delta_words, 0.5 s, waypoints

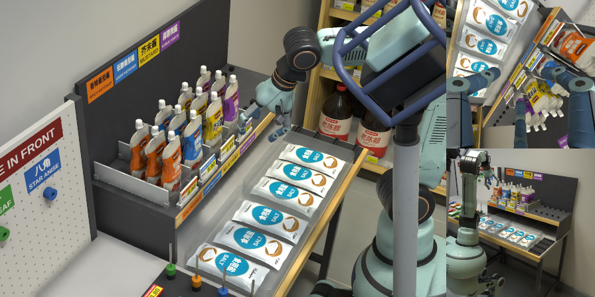R 121 834 1215, -30 94 16, -83 -34 44, 70, tips 0 -43 147, 37 22 147, -37 21 147. Base. Camera 1214, 3 60 80, 100 -4 0

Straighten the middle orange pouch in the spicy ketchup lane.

done
